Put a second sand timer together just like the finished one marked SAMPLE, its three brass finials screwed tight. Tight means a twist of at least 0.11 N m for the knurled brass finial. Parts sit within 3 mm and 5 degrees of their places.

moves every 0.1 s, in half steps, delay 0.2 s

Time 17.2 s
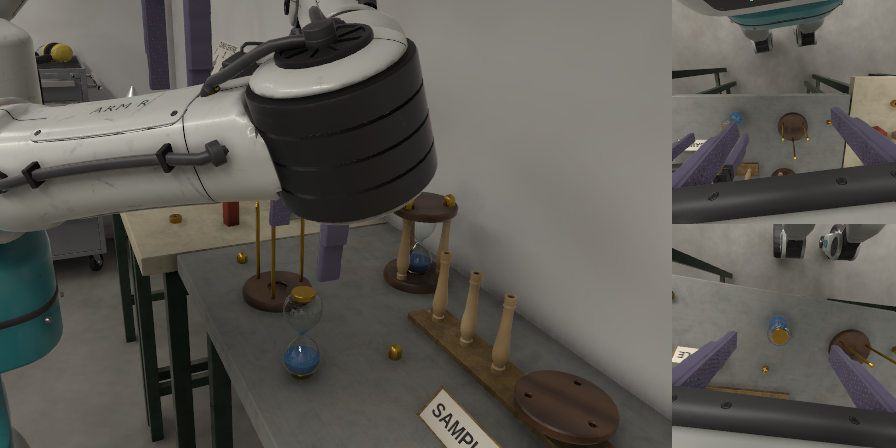C523 R496566403497600503455496589128e505511327 L457530429500600500444500583128e408476485

R504498498e498486506
R502498500498500498500
hold
R500500500
hold
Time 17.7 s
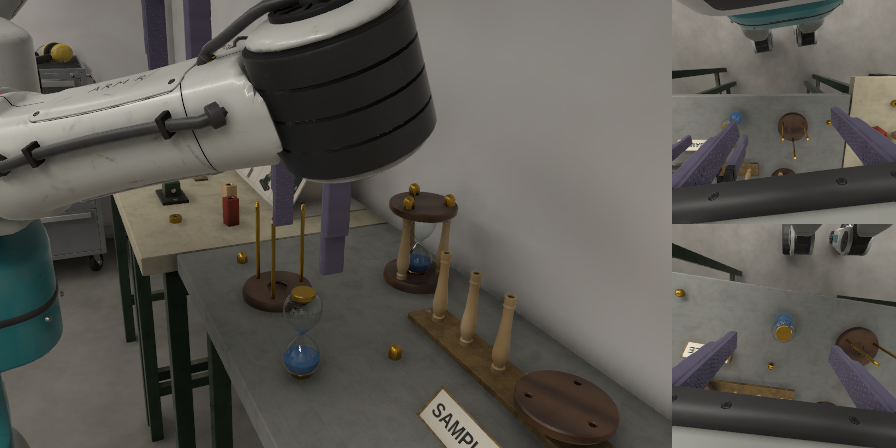C523 R497566403500600500455500589128e505508329 L457530429500600500444501583128e408476485

hold
R500522500500500500460 L501518514494482508500
R500544500500500500460 L505538528485462517500
R502556500500500500460 L510558543475446525500
R500556500 L513568549466434528500
R500548502 L513572553461428526500e471568587
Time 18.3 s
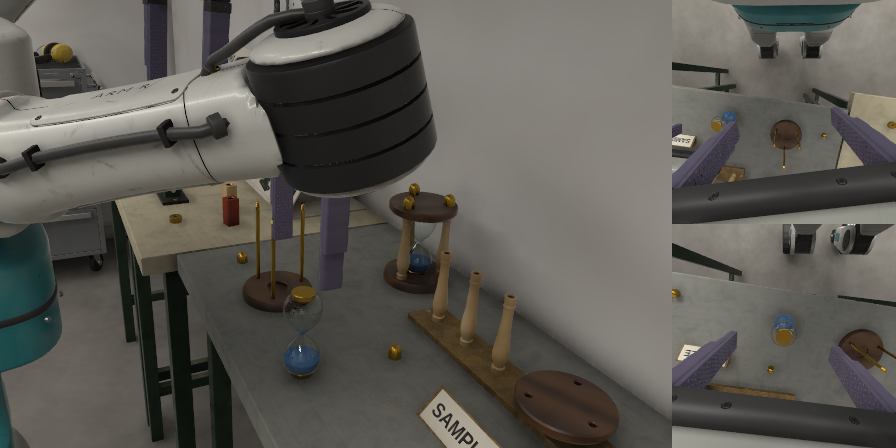C523 R497573402500600500455500589128e506512328 L458537434491599488425501566128e409482492

R500538500500498500460 L517570553457428520500e451570590
R498522500500500500460 L521568551455428512500e433576591
R500506500502502500460 L525568551456428506500e417584586
R500500500500500500475 L529568554454428500500e404586575
R500498500500500500500 L533568558454428494500e395584560
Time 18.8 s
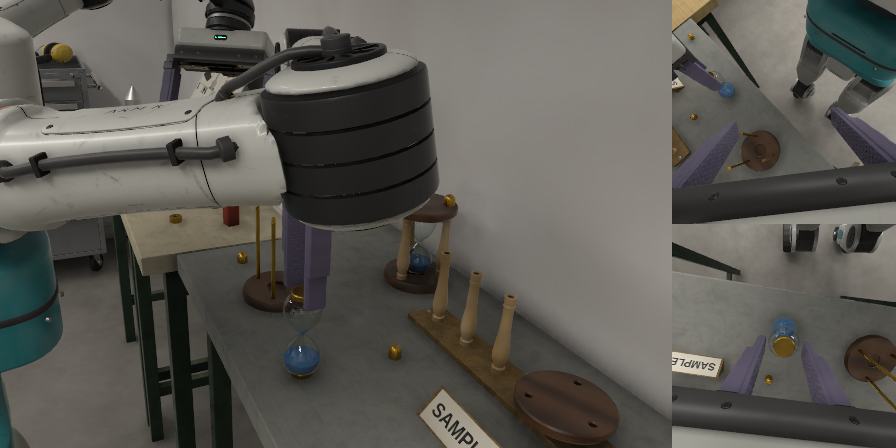C523 R497582403500600500456500590031e506515328 L463557448499583444400501502128e395503516

L535574560457428488500
L533584558461434484500
L526590545471450484500
R500500500 L516590531483466489500
L509580517492482494500
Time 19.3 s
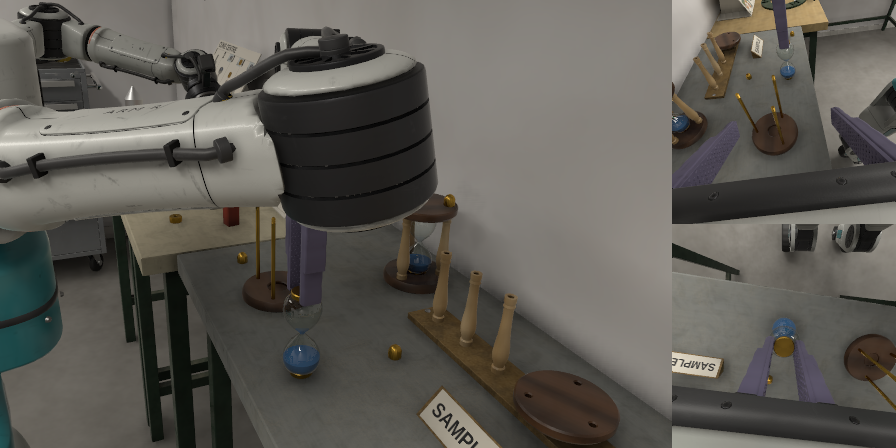C523 R497582403500600500456500590028e506515328 L471579463547554430417500444128e368527527

L506564508498492496500
L504536504
L500512500
hold
hold
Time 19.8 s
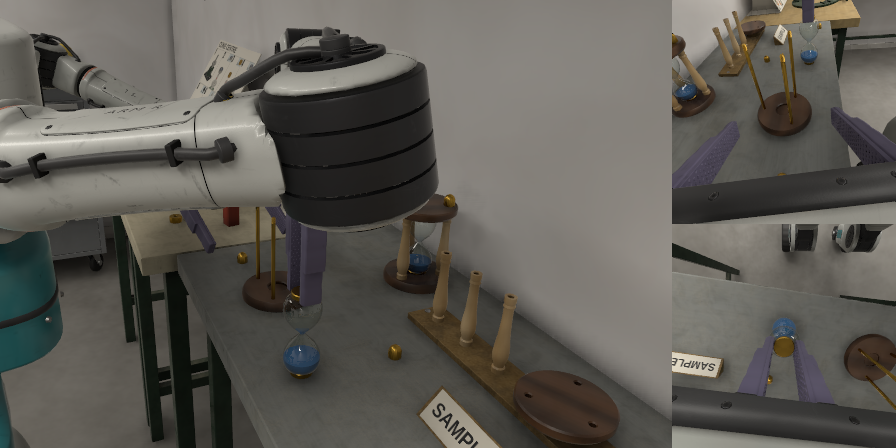C523 R497582403500600500456500590028e506515328 L473593466555550433423500437128e366535527

R500470500
R500438502
R498412508e493462512
R495402518e493452524
R492402534e494448542
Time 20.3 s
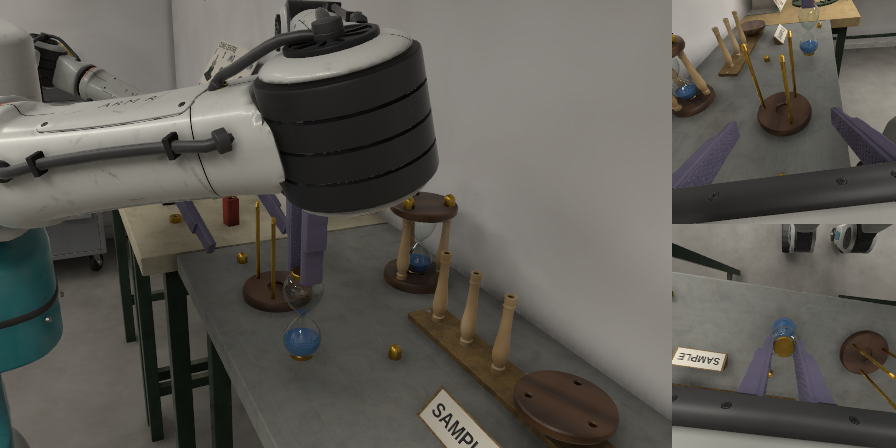C523 R497570403500600500456500590028e506511329 L473592466555550433423500437128e366535527

R487408551e495448562
R480418577e493448586
R475430599e488452604
R472448611e480458613
R472460617e472466617
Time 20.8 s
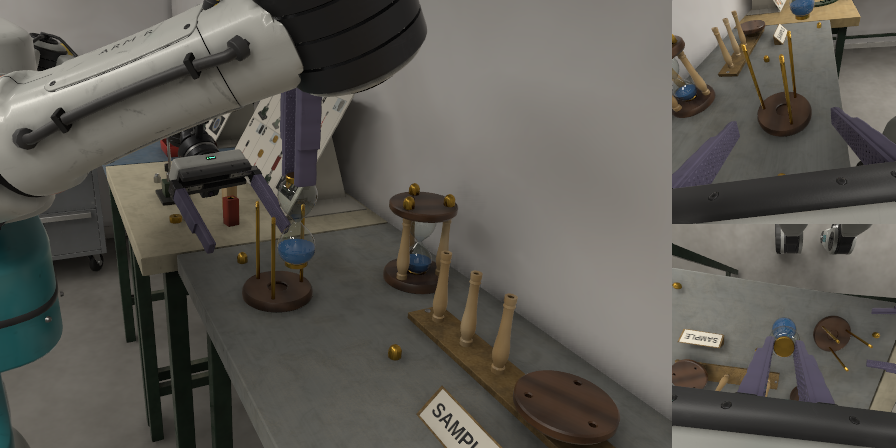C523 R493546420500600500455500590028e503496348 L473592466555550433423500437128e366535527

R472466617e466474614
R472474609e460482606
R480500579
R492522546
R499520518
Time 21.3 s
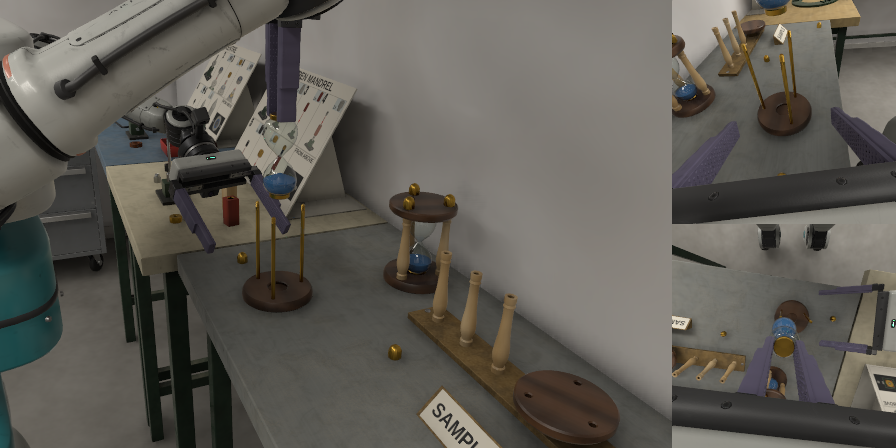C523 R485539449500600499455501590028e494491377 L473593466555550433423500437128e366535527

R502508504
hold
hold
R500520502
R500542502
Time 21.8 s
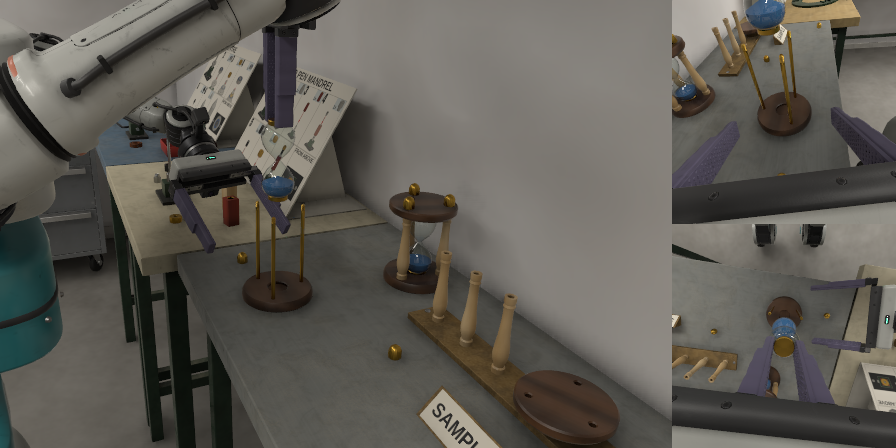C523 R485542451500600500455500590028e494492379 L473592466555550433423500437128e366535527

R500566502
R500582500
R500592500e518534497
R500592500e516532499 Le502494500
R500582500e514532501
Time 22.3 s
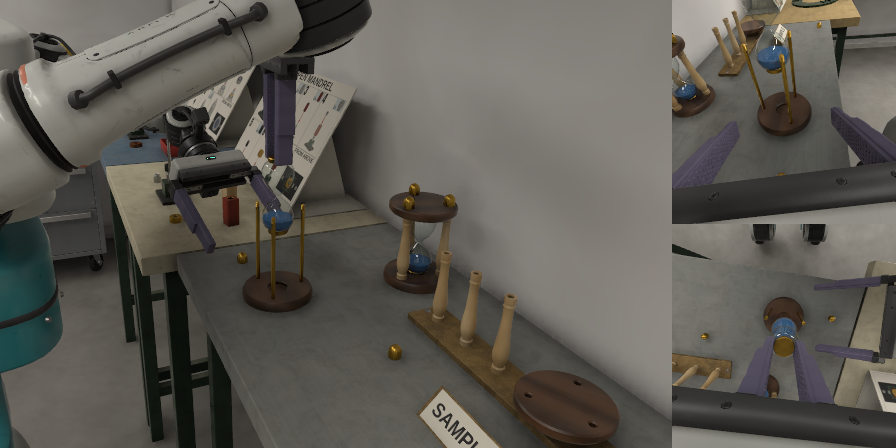C523 R485560452500600500456500590028e499500378 L473592466555550433423500437128e366535527

R500568500
R500548500
R500528500
R500520498
R500516500
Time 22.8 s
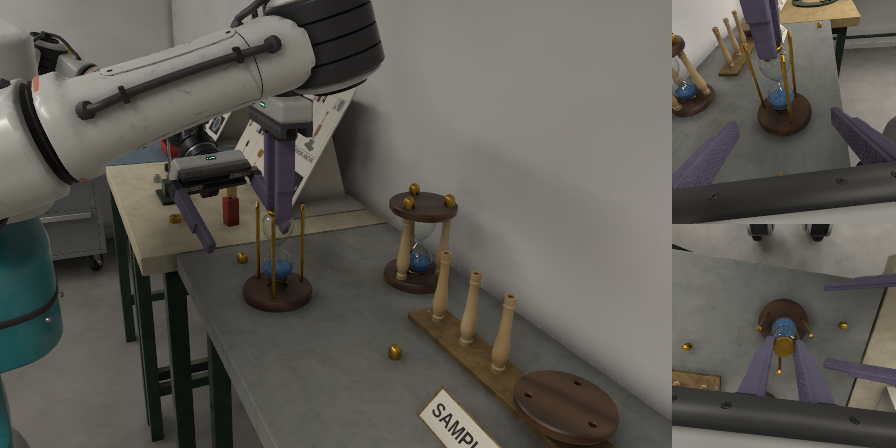C523 R485577452500600500456500590028e502507378 L473592466555550433423500437128e367534527

R500510500
hold
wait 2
R500500500500500500516
hold
hold
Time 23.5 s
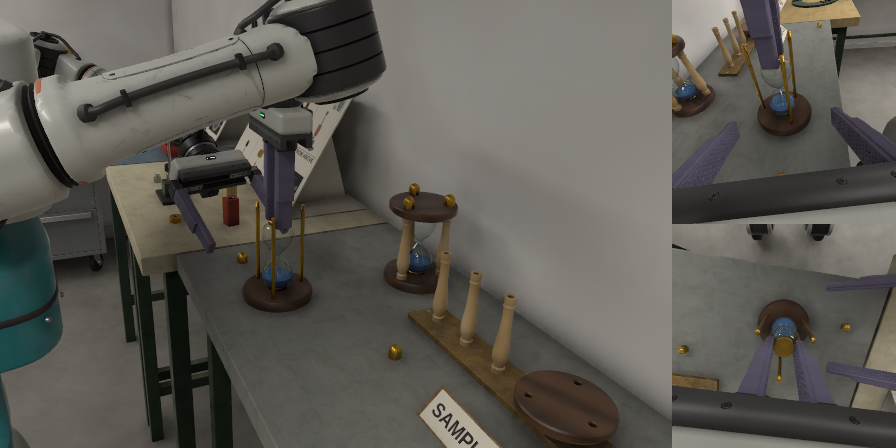C523 R485579451500600500456500590028e502508378 L473592466555550433423500437128e367534527

hold
hold
hold
R500482500500500500492
R500452500
R524444493500488500500
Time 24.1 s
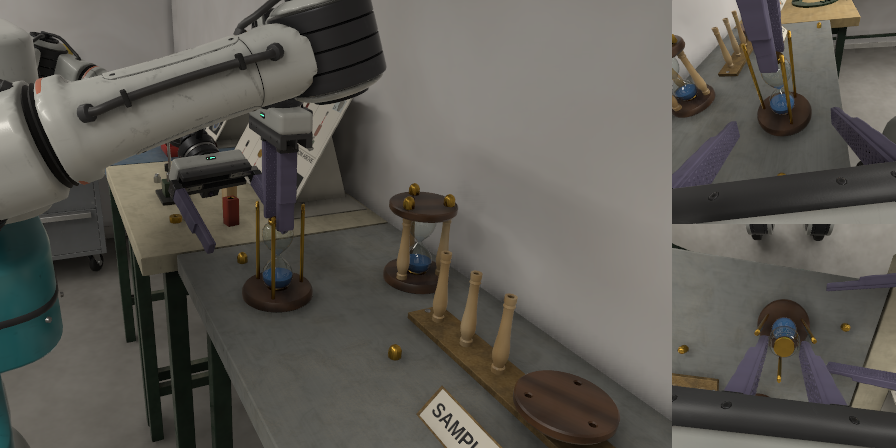C523 R485578451500600500455500590044e502507378 L473592466555550433423500437128e367534527

R567464480500466500500
R604490467500448500500e518510459
R622508462500438500500e520520459
R628514463500436500500e518526465
R628518463500436498500
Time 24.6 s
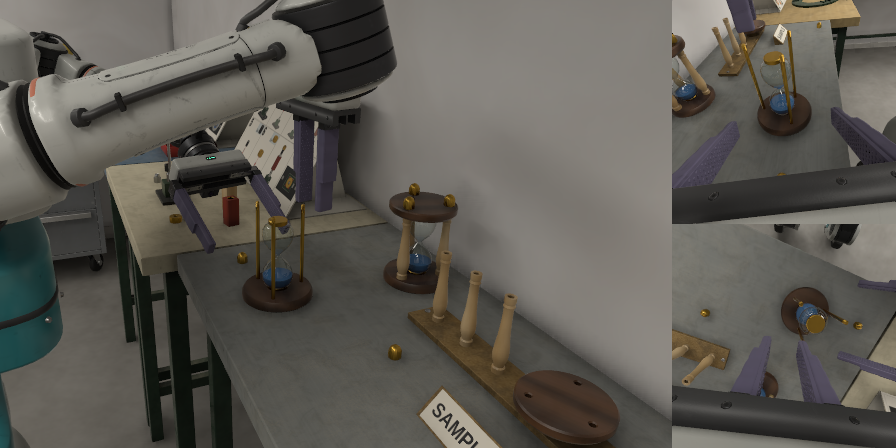C523 R505570446500600500428499569036e505508370 L473592466555550433423500437128e367534527

R628518461500436498500
R626516461500436498500
R610514468500444498500
R583512476498458498500
R551506487498474496500
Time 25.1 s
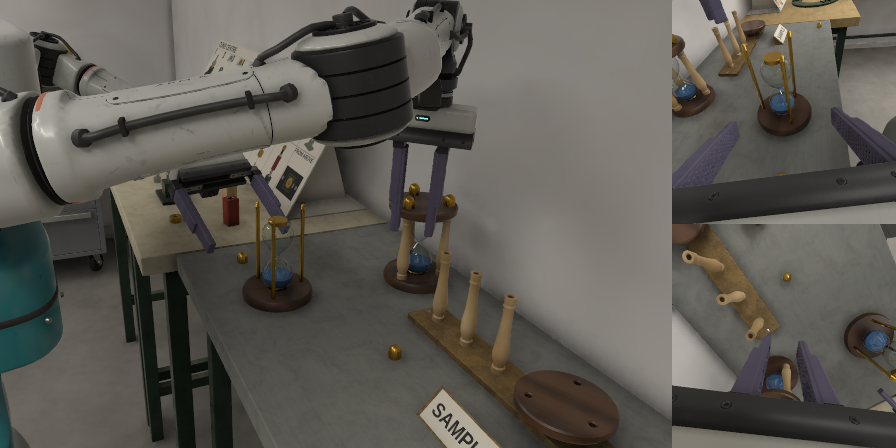C523 R538575435499600501402498518036e508515367 L473592466555550433423500437128e367534527

R520502495500488496500
R504500500
hold
hold
hold
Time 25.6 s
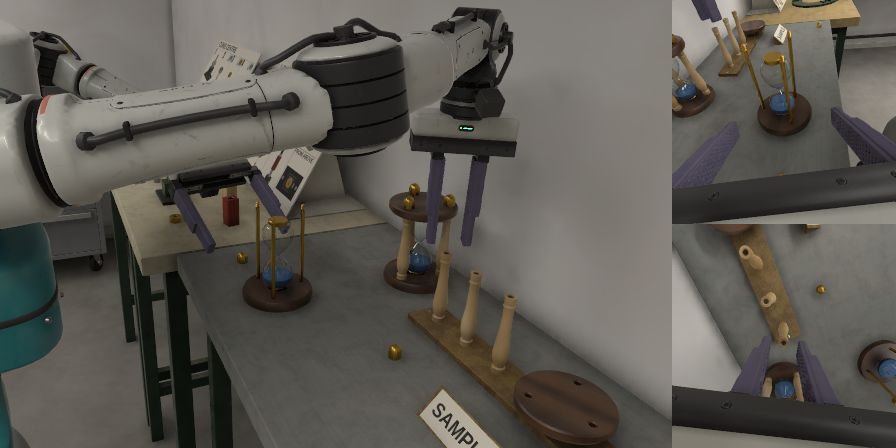C523 R545576433500600500400500506036e507516369 L473592466555550433423500437128e367534527

R502518502
R502538504e502510502
R500546502500498500500
R500538500500498500464
R500522500
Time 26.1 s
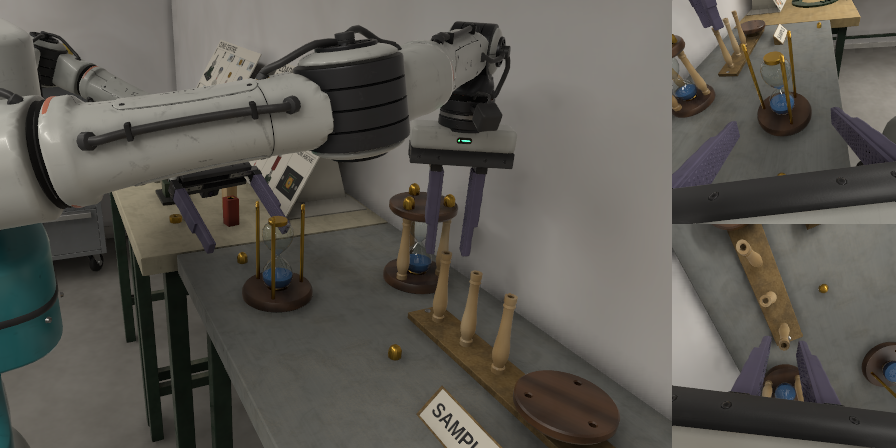C523 R545582434500600500400500506036e508518369 L473592466555550433423500437128e367534527

R500506500500502500500
hold
hold
hold
hold
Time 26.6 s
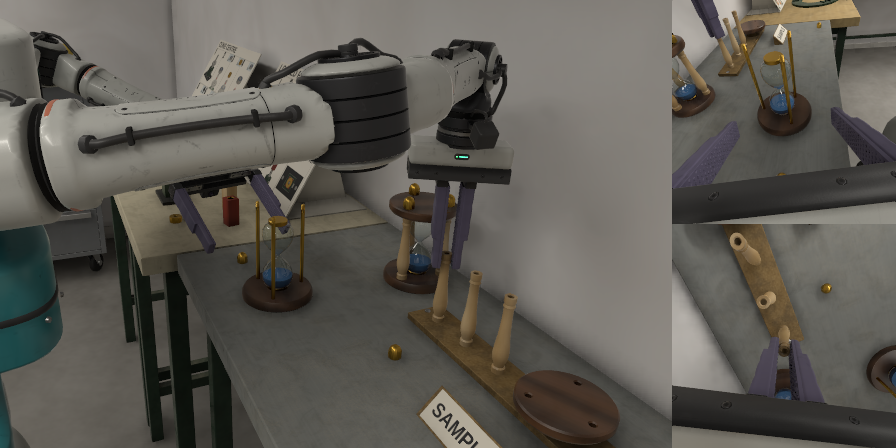C523 R545585434500600500400500506013e508520368 L473592466555550433423500437128e367534527

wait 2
R500470500
R496438502
R476420503
R450420507
R419428512e493456482
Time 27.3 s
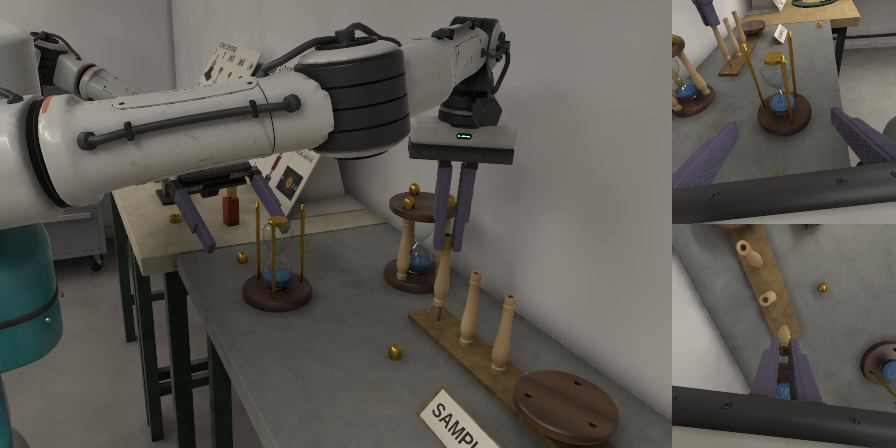C523 R543574434500600500400500506013e507515368 L473592466555550433423500437128e367534527

R393440512e493458480
R383444514e491464487
R381446516e488466497
R381446516e486466507
R381446516e481462515
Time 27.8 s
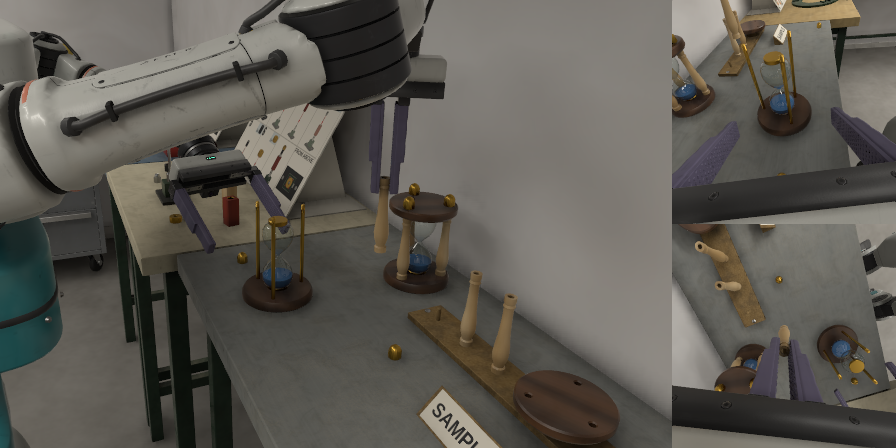C523 R515557438501600500400501506013e505504365 L473592466555550433423500437128e367534527

R383446516
R391454514
R419484510
R452512507
R478516505
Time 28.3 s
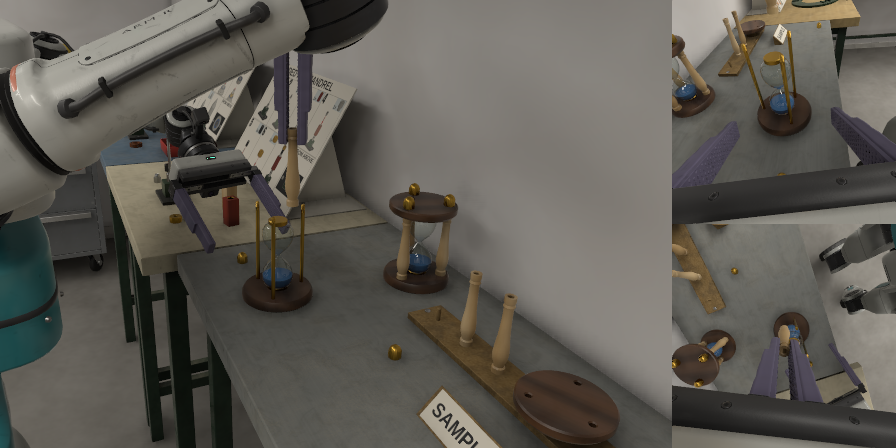C523 R487545441501600500400501506013e500496369 L473592466555550433423500437128e367534527

hold
hold
hold
R502514500
R502526500
R502526498
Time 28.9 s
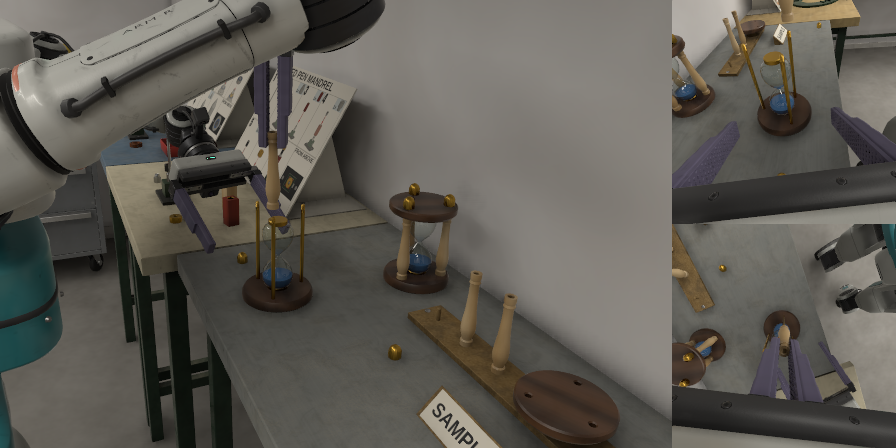C523 R484547442500600500400500506013e500497370 L473592466555550433423500437128e367534527

R500524498
R500534500
R500548502e508516496
R500564500e510522495
R500576500e512530497
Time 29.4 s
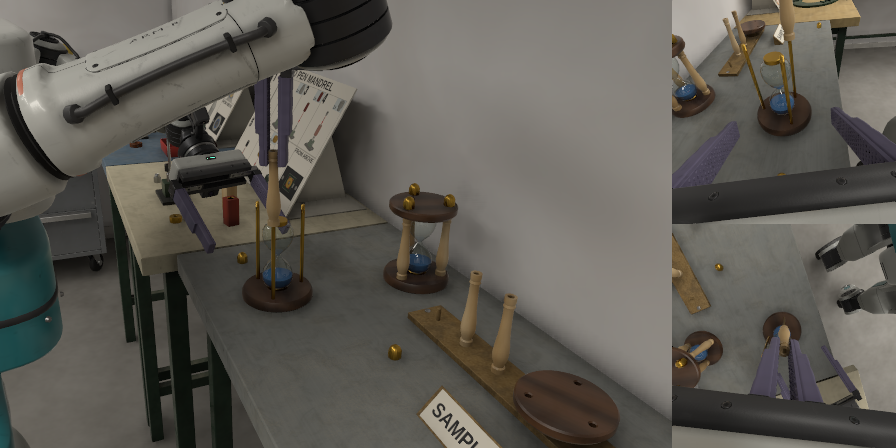C523 R484556442500600500400500506013e502501370 L473592466555550433423500437128e367534527

R500580500
R500576500
R500564500
R500550500
R500536500
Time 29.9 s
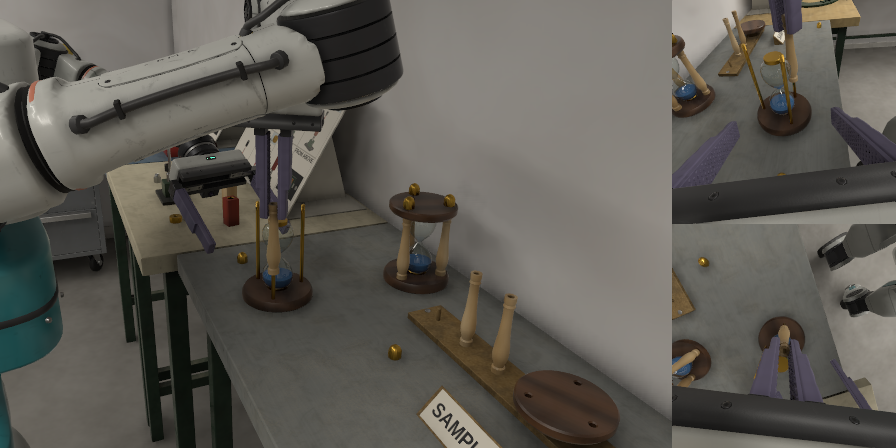C523 R484576442500600500400500506013e506510370 L473592466555550433423500437128e367534527

R500524500
R500510500
hold
R500500500
hold
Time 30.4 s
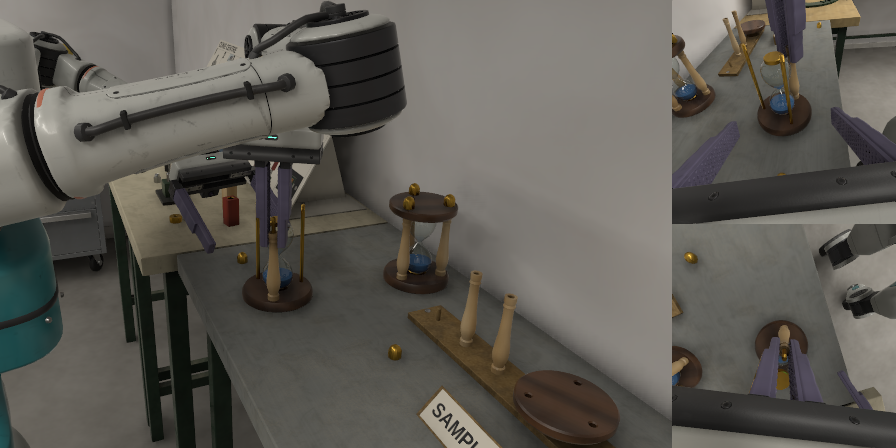C523 R484583441500600500400500506013e506513370 L473592466555550433423500437128e367534527

R500500500500500500519
hold
hold
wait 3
R500496500
R500468500
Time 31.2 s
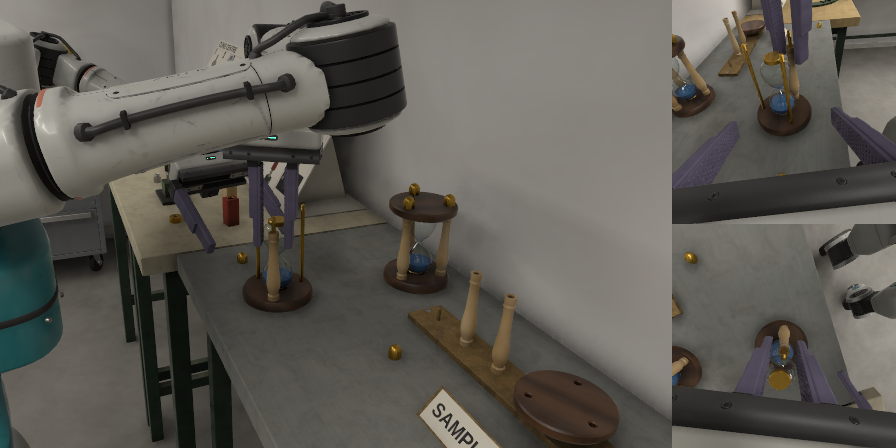C523 R484584441500600500400500506032e506513370 L473592466555550433423500437128e367534527

R504440500500502500504e492466494
R524432491500512500500
R553442483500524500500
R590472471500538500500
R614500462500550500500
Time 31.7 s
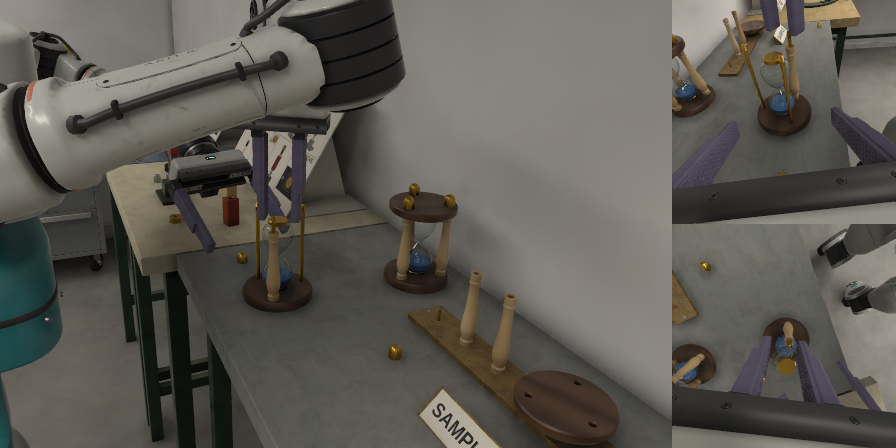C523 R490570440500600500401500515036e505506366 L473592466555550433423500437128e367534527

R626516457500556500500e510512454
R628516457500556500500e508510462
R626514459500556500500e505510474
R626516459498556498500
R624514459498554498500
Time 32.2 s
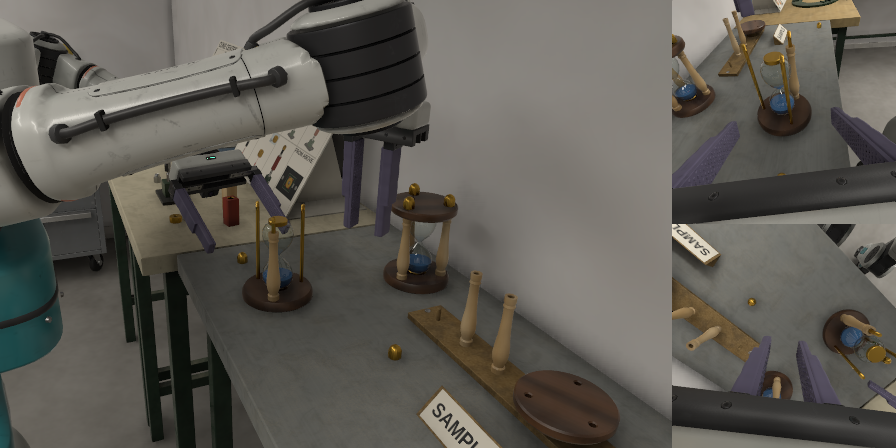C523 R523572429499600500421499562036e508509355 L473592466555550433423500437128e367534527

R616514460500552498500
R594512469500542498500
R567508480500530498500
R534504492
R512500499500504496500
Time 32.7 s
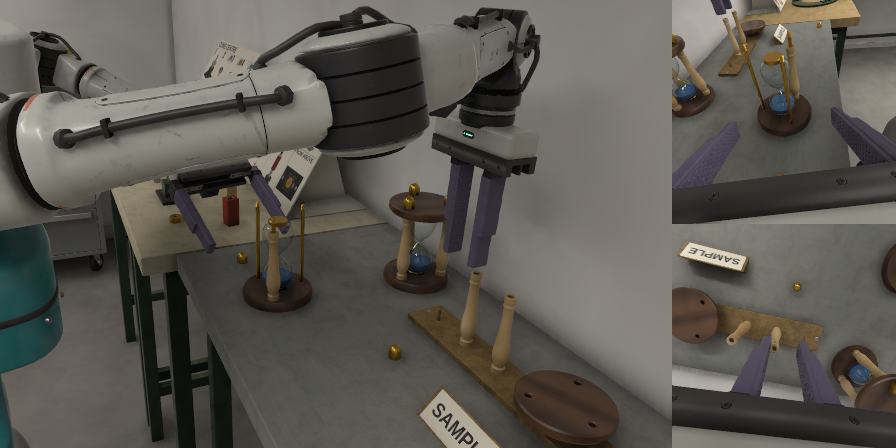C523 R551576419499600500454499589036e509514358 L473592466555550433423500437128e367534527

hold
hold
hold
hold
R500520500
R500540500
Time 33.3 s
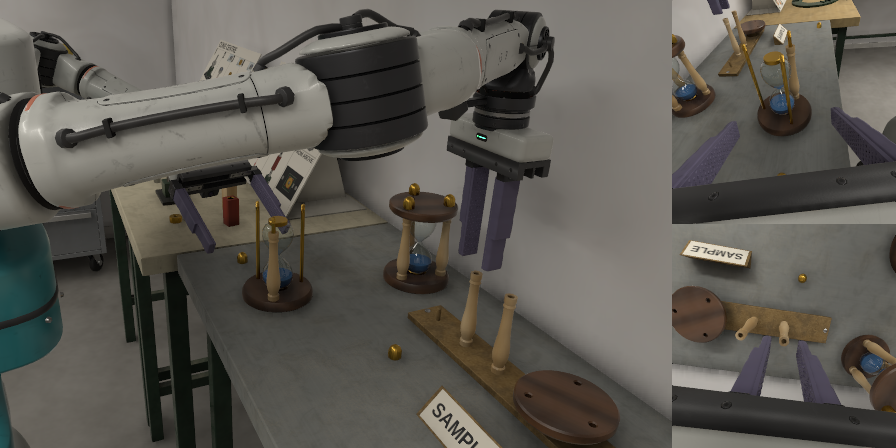C523 R552576419500600500456500590036e509514358 L473592466555550433423500437128e367534527

R500546500
R500536502500498500464e504510504
R498522500
R500506500500500500500
R500500500500502500500
